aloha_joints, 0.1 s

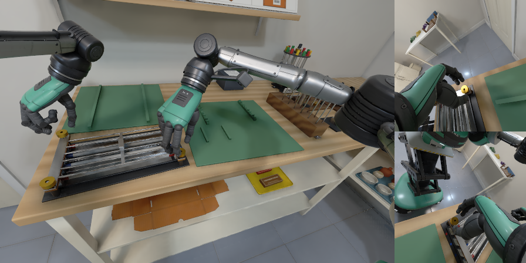R joints 112 48 -91 92 131 -88 -81, 484 -136 898, 0 0 -100, -58 81 0, 33, tips 15 23 124, 24 71 125, 6 71 125, -10 41 65, -22 39 60. L joints 123 5 -117 50 94 -110 136, 638 144 895, 0 1 -100, 17 -99 -1, 34, tips 15 -22 124, 24 -71 125, 6 -71 125, -10 -40 66, -21 -40 59. Torso joints 140. Base. Head -22 25. Camera 203 -35 1186, 70 -35 -63, -37 -92 10
[2.140, 0.092, -2.050, 0.876, 1.648, -1.924, 2.369, 0.35, 0.015, -0.022, 0.124, 0.024, -0.071, 0.125, 0.006, -0.071, 0.125, -0.010, -0.040, 0.066, -0.021, -0.040, 0.059, 1.959, 0.838, -1.593, 1.608, 2.288, -1.536, -1.413, 0.35, 0.015, 0.023, 0.124, 0.024, 0.071, 0.125, 0.006, 0.071, 0.125, -0.010, 0.041, 0.065, -0.022, 0.039, 0.060, 0.140, 0.000, 0.000, 0.000, -0.392, 0.436]

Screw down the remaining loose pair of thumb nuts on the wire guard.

[2.142, 0.095, -2.050, 0.883, 1.648, -1.923, 2.371, 0.35, 0.015, -0.023, 0.124, 0.024, -0.071, 0.125, 0.006, -0.070, 0.125, -0.010, -0.040, 0.066, -0.021, -0.040, 0.059, 1.959, 0.838, -1.593, 1.608, 2.288, -1.536, -1.413, 0.35, 0.015, 0.023, 0.124, 0.024, 0.071, 0.125, 0.006, 0.071, 0.125, -0.010, 0.041, 0.065, -0.021, 0.040, 0.059, 0.140, 0.000, 0.000, 0.000, -0.389, 0.435]
